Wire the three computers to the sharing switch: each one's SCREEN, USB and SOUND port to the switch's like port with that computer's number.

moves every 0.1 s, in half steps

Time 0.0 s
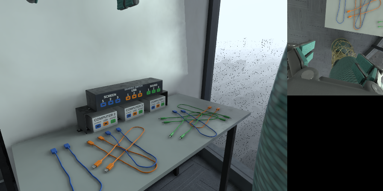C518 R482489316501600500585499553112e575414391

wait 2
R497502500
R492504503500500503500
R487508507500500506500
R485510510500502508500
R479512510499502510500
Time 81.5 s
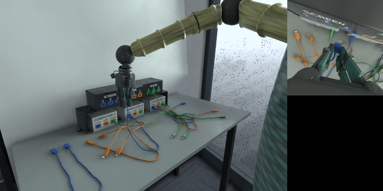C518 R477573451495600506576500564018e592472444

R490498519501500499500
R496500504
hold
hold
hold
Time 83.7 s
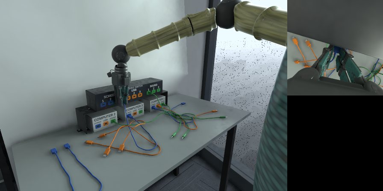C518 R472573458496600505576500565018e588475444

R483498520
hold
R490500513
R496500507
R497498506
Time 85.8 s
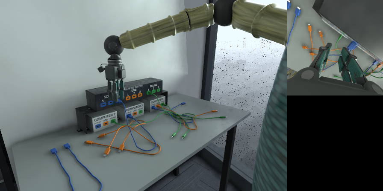C518 R468563446499600501551500586032e584473442

R477528464497466492500
R471550461497464492500e455538495
R474568464498464493500e455550498
R481580468498468493500
R483580472499472496500
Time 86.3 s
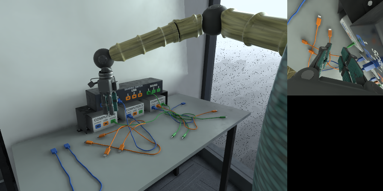C518 R462578437507600499520500598032e572483440

R483578472499474496500e462546494
R485574475500476494500e463546492
R487560482501482496500e473538493
R490542487501488499500e479522493
R496520493500494500500e491510497
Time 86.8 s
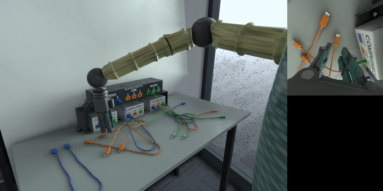C518 R458596431511599500500500600032e563493438

R499504496500498500500
hold
hold
hold
R499516499500496500497
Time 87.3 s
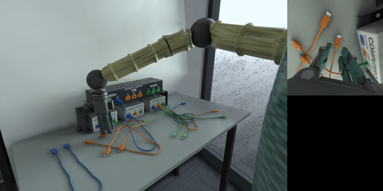C518 R457597430511599500499500600031e562494438

R497530497500494500497
R497534497
R500528500
R501516501e500516503
hold
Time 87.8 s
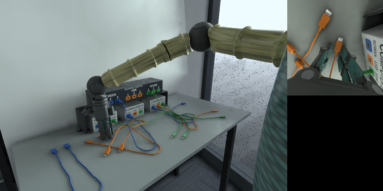C518 R457603430511599500496500600029e561498438

R500504500500500500500
hold
hold
R500504500500500500490
R500504500500500500490
R500504500500500500490
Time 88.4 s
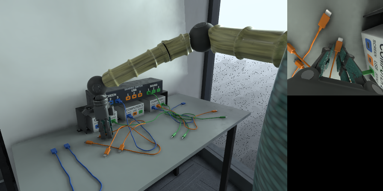C518 R457603430510599500496500600019e561498438

R500504500501500499481
hold
hold
R500492500
R501474501
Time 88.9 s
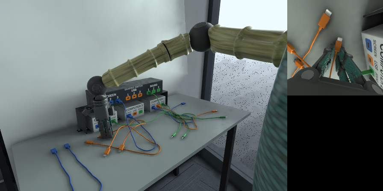C518 R457603430510599501496500600014e561497438

R501460501499506501500
R504460501499514504500
R507472504499524507500e526484511
R510480507500534511500e536484515
R513486510502542513500e538482515
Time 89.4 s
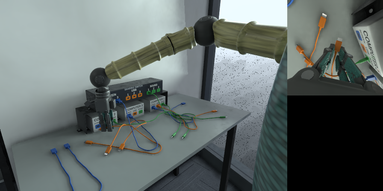C518 R459595431505600499514500599014e567491440

R516490510503548514500e537480514
R516496510504550515500e534476511
R513504510504546515500e527476507
R513514510504542513500e518482504
R511518508507540510500e508486500
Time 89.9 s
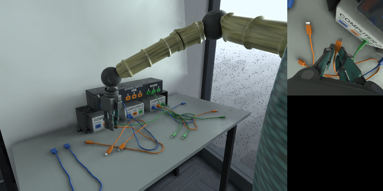C518 R463595434492600505556501583014e575485442

R510518507506536508500
R509518508506532508500
R502516513506526506500
R490512519503516503500
R486508517501506501500
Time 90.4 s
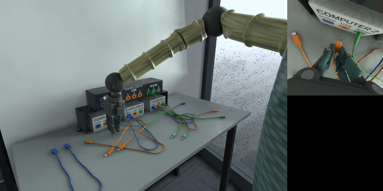C518 R463600437488599512576501565014e574483441

hold
hold
hold
hold
hold
hold
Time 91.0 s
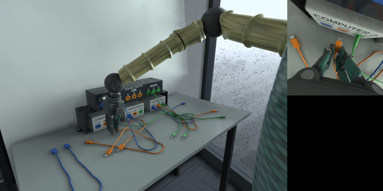C518 R463600439488598513576501565014e574484441

R500498500
hold
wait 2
R494500509e500510503
R489500517e497514503
R486500517e494510500
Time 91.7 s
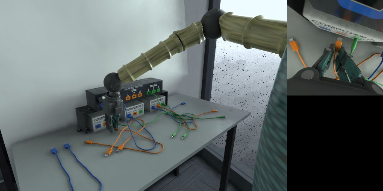C518 R461600441488599513576501565014e573485441

R487500513e491504497
R490498510e493506499
R492498509
R496498507
hold
